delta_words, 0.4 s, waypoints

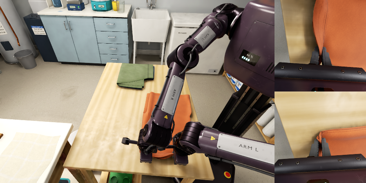R 45 687 315, 2 98 21, 7 -21 98, 8. L 183 685 306, 1 98 22, 7 -22 97, 8. Base. Camera 1505, 1 68 74, 100 -1 0

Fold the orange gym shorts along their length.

R left 2 up 1 away 2 tipaway 0 close 3 L right 1 down 1 near 1 tipaway 0 close 2 B500500500
